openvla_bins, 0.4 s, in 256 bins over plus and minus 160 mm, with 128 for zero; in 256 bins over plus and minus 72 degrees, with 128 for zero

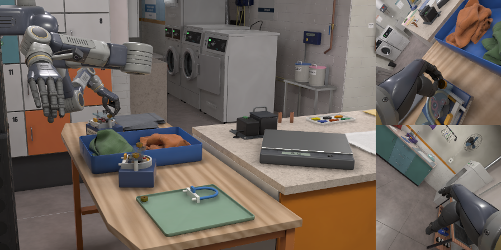R -317 -23 1144, 10 99 -7, 42 -11 -90, 96, tips 15 -12 123, 21 106 124, 4 106 125, -13 107 122, -28 104 102. L -380 -52 2382, 0 96 26, -100 2 -7, 0, tips 5 -49 117, 23 -57 124, 6 -54 123, -10 -43 56, -22 -42 51. Base. Camera 699, 1 -97 -26

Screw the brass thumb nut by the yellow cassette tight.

128 128 128 128 128 128 255 128 128 128 128 128 128 128 128 128 128 128 128 128 128 128 128 128 128 128 128 128 0 128 130 130 128 128 129 128 129 128 128 128 128 128 128 128 128 128 128
